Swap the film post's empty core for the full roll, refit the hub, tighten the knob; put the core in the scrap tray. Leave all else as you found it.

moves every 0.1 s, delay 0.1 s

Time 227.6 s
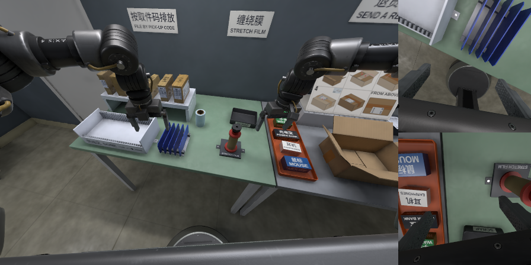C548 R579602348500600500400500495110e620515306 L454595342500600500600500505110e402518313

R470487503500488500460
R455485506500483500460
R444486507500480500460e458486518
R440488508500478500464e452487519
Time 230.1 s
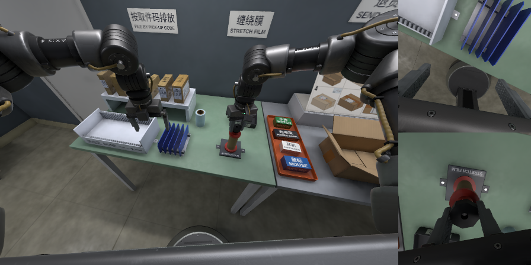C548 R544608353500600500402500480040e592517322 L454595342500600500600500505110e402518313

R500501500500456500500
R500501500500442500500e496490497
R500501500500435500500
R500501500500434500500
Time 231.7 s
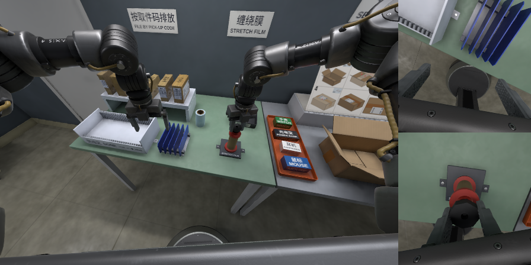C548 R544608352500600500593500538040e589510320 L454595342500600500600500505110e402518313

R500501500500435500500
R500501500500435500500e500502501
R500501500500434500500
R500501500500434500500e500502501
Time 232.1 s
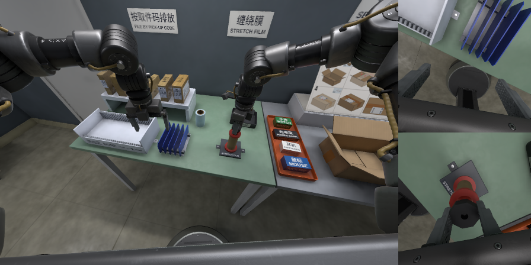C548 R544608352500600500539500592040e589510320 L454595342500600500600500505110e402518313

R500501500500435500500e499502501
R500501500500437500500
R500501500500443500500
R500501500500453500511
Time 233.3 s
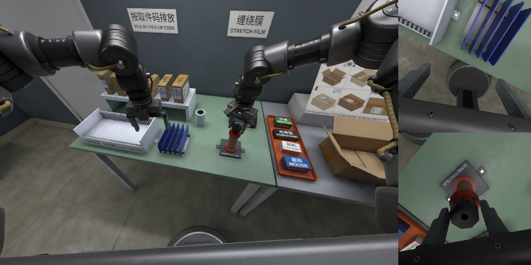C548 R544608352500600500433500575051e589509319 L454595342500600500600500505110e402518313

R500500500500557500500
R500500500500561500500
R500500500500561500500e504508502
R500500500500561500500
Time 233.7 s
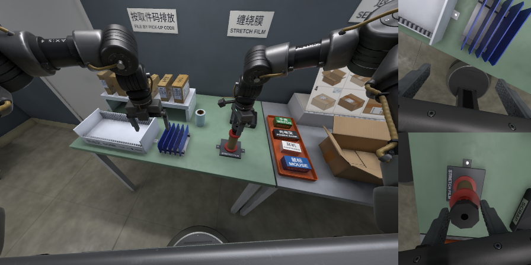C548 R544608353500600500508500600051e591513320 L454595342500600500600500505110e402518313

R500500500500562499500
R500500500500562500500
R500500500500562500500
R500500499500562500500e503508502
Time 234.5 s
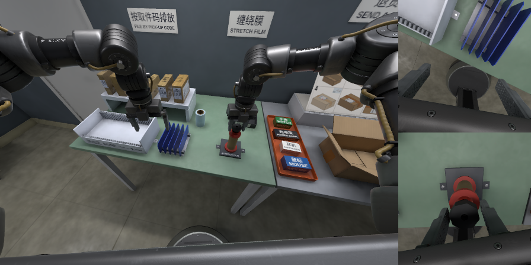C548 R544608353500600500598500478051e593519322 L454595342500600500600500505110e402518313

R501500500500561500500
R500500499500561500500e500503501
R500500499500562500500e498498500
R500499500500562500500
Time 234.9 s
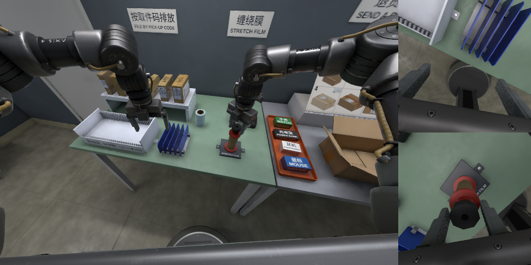C548 R544608352500600500548500412051e593518322 L454595342500600500600500505110e401518313

R500499500500562500500e498498500
R500500500500561500500e498498500
R500500500500560500500
R500500500500554500500e500501500
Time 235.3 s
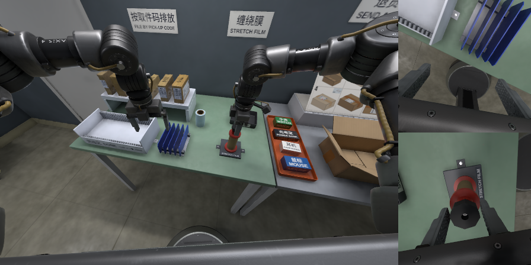C548 R544608353500600500466500406051e593518322 L454596342500600500600500505110e402518313

R500500500500545500478e499497499
R500499500500527500500
hold
hold
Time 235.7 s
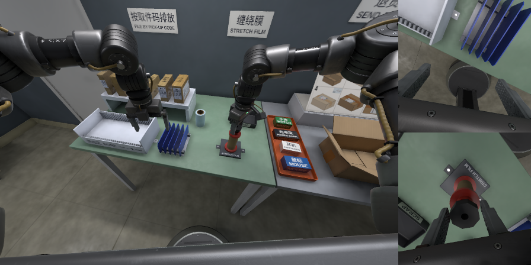C548 R544608353500600500430500428040e593518322 L454595342500600500600500505110e402518313

hold
hold
R500500500500498500500
R500500500500484500500
R500500500500467500500e498493498
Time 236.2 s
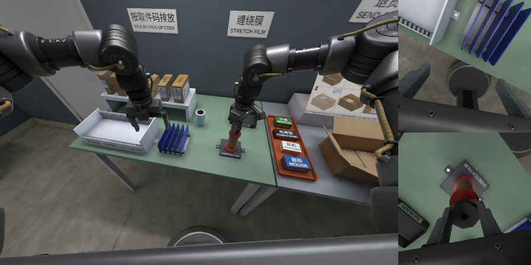C548 R544608353500600500432500427040e593518322 L454595342500600500600500505110e402518313

R500500500500452500500
R500500500500444500500
R500500500500440500500e495489497
R500500500500438500500
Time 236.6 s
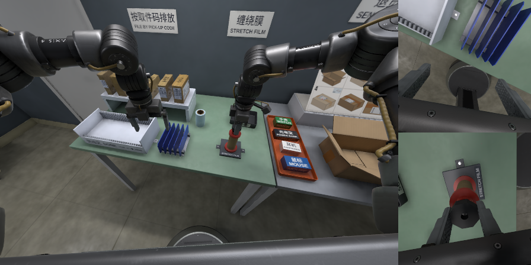C548 R544608353500600500503500400040e591514321 L454595342500600500600500505110e402518313

R500500500500438500500
R500500500500439500500
R500500500500439500500e498497499
R500500500500439500500
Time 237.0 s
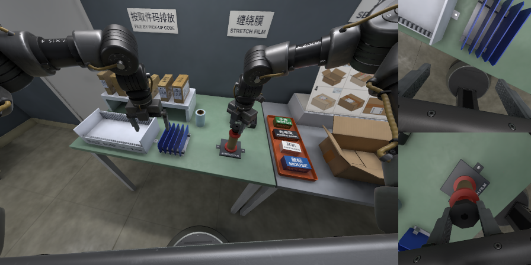C548 R544608352500600500570500429040e590511320 L454595342500600500600500505110e402518313

R500500500500438500500e499500500
R500500500500438500500
R500500500500438500500e500501501
R500500500500438500500e500502501
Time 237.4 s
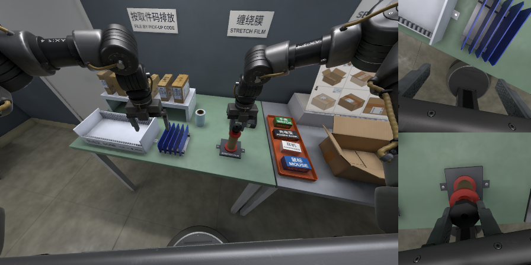C548 R544608352500600500599500517040e589510319 L454595342500600500600500505110e402518313

R500500500500438500500
R500500500500438500500e499500500
R500500500500438500500
R500500500500439500500e501502501
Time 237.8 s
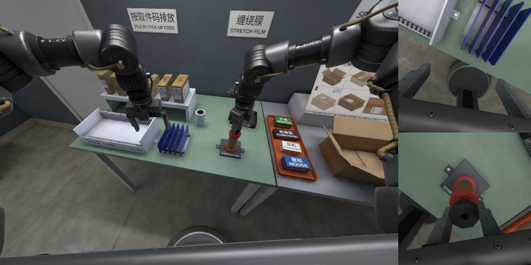C548 R544607352500600500551500586040e589510319 L454595342500600500600500505110e402518313

R500500500500439500500e501502501
R500500500500438500500
R500500500500438500500e500501500
R500500500500439500500
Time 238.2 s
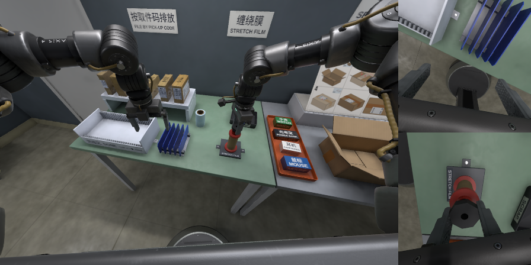C548 R544608352500600500480500598040e589510319 L454596342500600500600500505110e401518313

R500500500500446500500
R500500500500456500511
R500500500500473500500
hold
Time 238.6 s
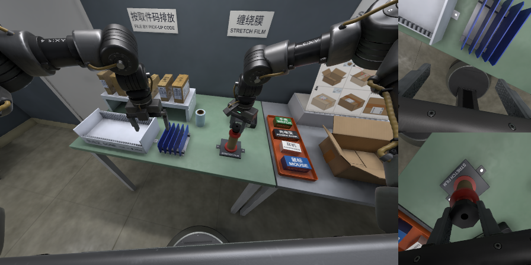C548 R544607353500600500420500560049e588508319 L454595342500600500600500505110e402518313

hold
hold
hold
R499500500500517500500
R499500500500536500500
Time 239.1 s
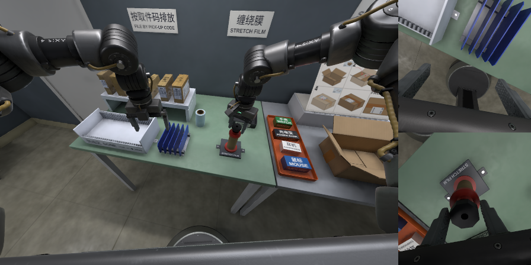C548 R544607353500600500424500565051e588509319 L454595342500600500600500505110e402518313

R500500500500552500500
R501500500500559500500
R501500500500564500500
R500500500500564500500e505510503
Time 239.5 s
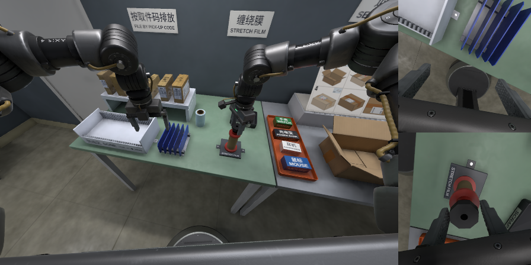C548 R544607353500600500491500600051e591513320 L454595342500600500600500505110e402518313

R500500499500565500500
R500500499500565499500
R500500500500565500500
R500500500500565500500e503508502
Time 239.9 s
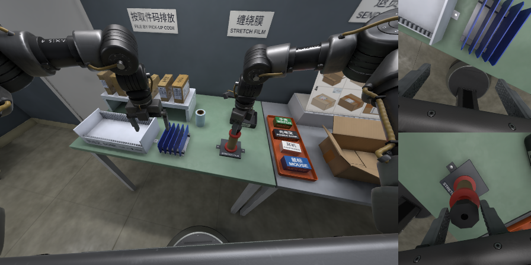C548 R544608353500600500573500568051e593518322 L454595342500600500600500505110e402518313

R500500500500564500500e499499500
R500500499500564499500
R499500499500565499500e499499500
R500500500500565500500e499497499
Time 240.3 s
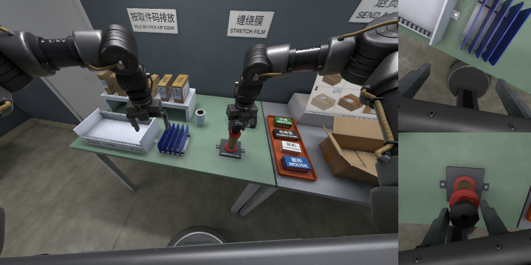C548 R544608352500600500599500486051e593518322 L454595342500600500600500505110e402518313

R500499500500565500500
R500500500500565500500e500498499
R500500500500565500500
R500500500500565500500e501503501
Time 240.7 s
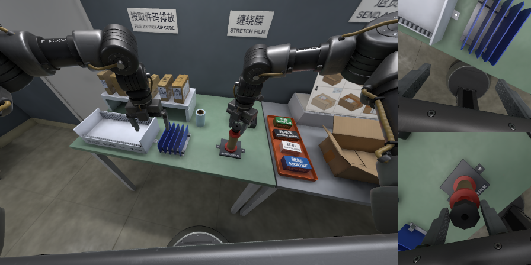C548 R544607353500600500551500414051e593518321 L454595342500600500600500505110e402518313

R500500500500565500500e500499500
R500500500500565500500
R500499499500565500500e499499500
R500500499500565500500e499497499
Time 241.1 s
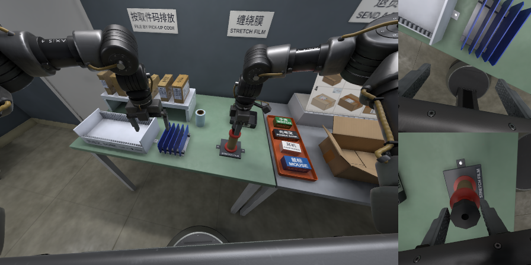C548 R544608352500600500465500407051e593519322 L454596342500600500600500505110e402518313

R500500500500565500500
R500500500500563500500e500501500
R500500500500557500500e499498500
R500499500500547500478
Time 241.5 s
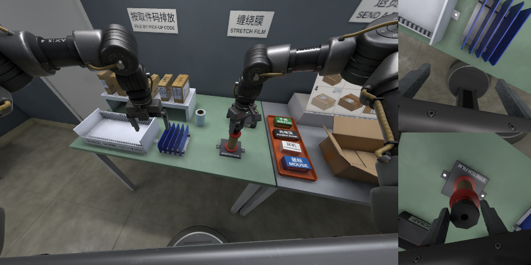C548 R544608353500600500406500466051e593518321 L454595342500600500600500505110e402518313

R500500499500528500500
R500500500500512500500
hold
hold
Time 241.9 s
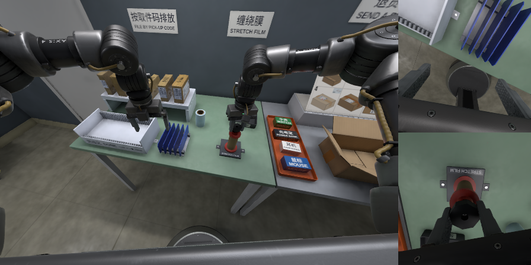C548 R544608352500600500400500491040e593519322 L454596342500600500600500505110e402518313

hold
R500500500500497500500
R500500500500482500500
R500499500500465500500e497492498
R500499500500450500500
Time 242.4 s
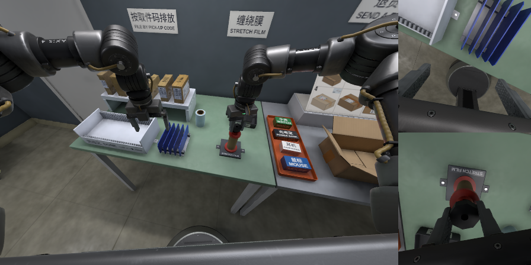C548 R544608352500600500405500468040e593518322 L454596342500600500600500505110e402518313

R500499500500441500500
R500499500500437500500e495489497
R500499500500435500500
R500499500500434500500e493487496
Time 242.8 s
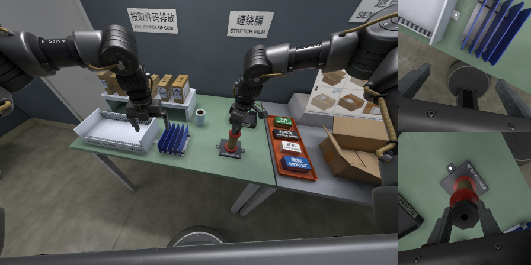C548 R544608352500600500461500408040e591514320 L454596342500600500600500505110e402518313

R500499500500435500500
R500499500500436500500
R500499500500435500500e498498500
R500499500500435500500
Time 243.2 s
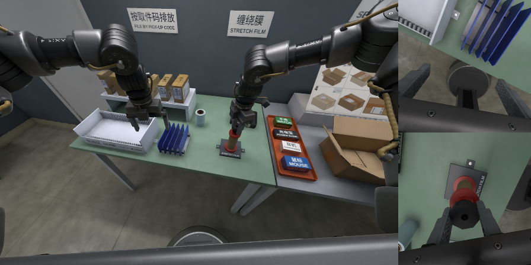C548 R544607352500600500548500412040e589510319 L454595342500600500600500505110e402518313

R500499500500435500500e500501501
R500499500500435500500
R500499500500436500500e501501500
R500499500500436500500
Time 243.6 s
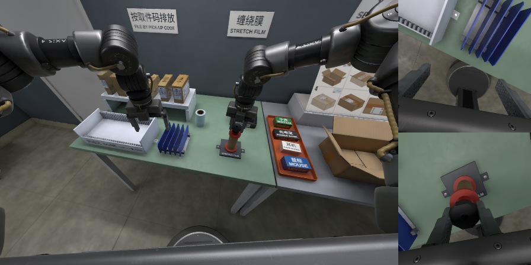C548 R544608352500600500599500483040e589510319 L454596342500600500600500505110e402518313

R500499500500435500500e500501500
R500499500500435500500
R500499500500435500500e500500500
R500499500500436500500e501502501
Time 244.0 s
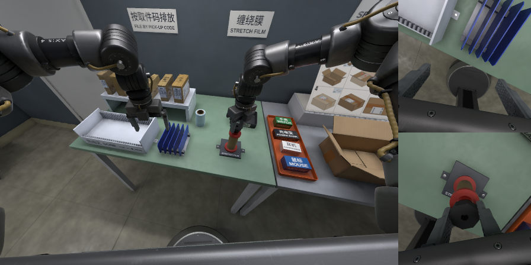C548 R544607352500600500575500566040e589510319 L454595342500600500600500505110e402518313

R500499500500435500500
R500499500500435500500e501501500
R500499500500435500500
R500499500500435500500e502501500
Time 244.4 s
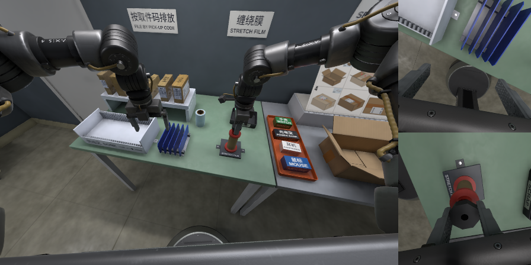C548 R544607352500600500495500600040e589510319 L454595342500600500600500505110e402518313

R500499500500436500500
R500499500500443500500
R500499500500453500511
R500499500500472500500
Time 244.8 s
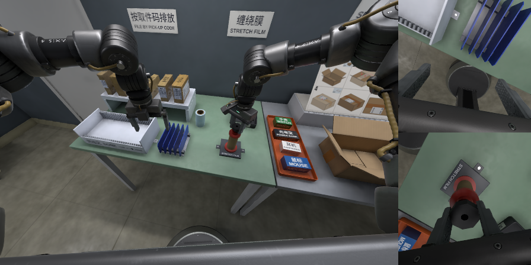C548 R544607352500600500426500567040e588509319 L454595342500600500600500505110e402518313

R500500500500488500500
R500500500
hold
hold
R500500500500517500500
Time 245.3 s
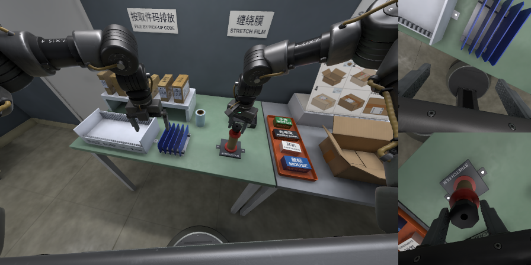C548 R544607353500600500419500559051e588508319 L454595342500600500600500505110e402518313

R500500500500535500500
R501500500500551500500
R500500500500559500500
R500500499500563500500
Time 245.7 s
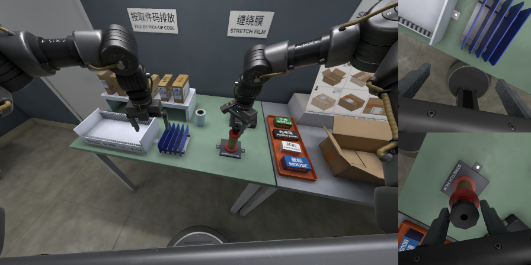C548 R544607353500600500449500586051e589511320 L454595342500600500600500505110e402518313

R500500499500565500500
R500500500500565500500
R500500500500565500500e504508502
R500500500500565500500
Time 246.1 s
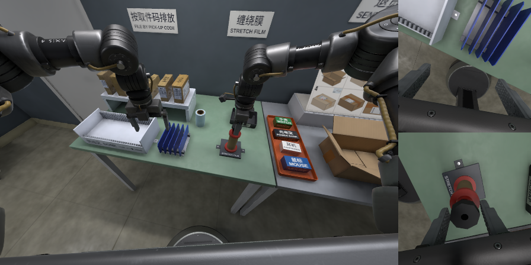C548 R544607353500600500544500590051e592517321 L454595342500600500600500505110e402518313

R500500500500565499500e502505501
R500500500500564499500e500500500
R500500499500564500500
R500499499500564500500e500498499
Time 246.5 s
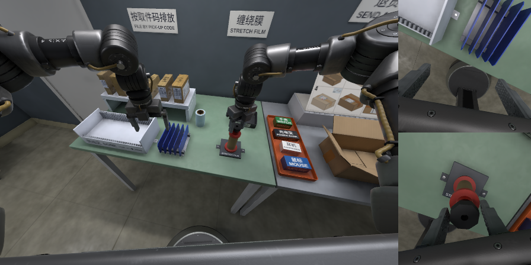C548 R544607353500600500598500521051e593518321 L454595342500600500600500505110e402518313

R500500499500565500500e499497499
R500500500500564500500
R500500500500565500500e499499500
R500500500500565500500
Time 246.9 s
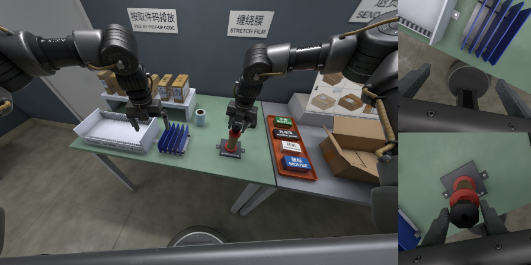C548 R544607352500600500578500438051e593518321 L454595342500600500600500505110e402518313

R500499500500565500500e499499500
R500500500500565500500e499499500
R500500500500565500500
R500500500500564500500e499499500
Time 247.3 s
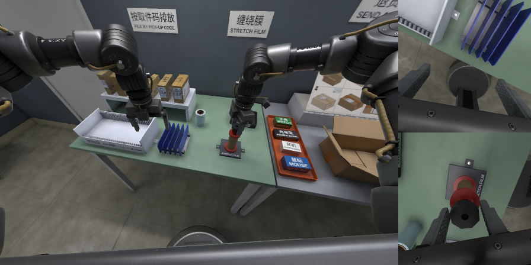C548 R544607353500600500499500400051e593518321 L454595342500600500600500505110e402518313

R500500500500564500500e499498500
R500499500500565500500
R500500499500564500500e500500500
R501500499500557500500
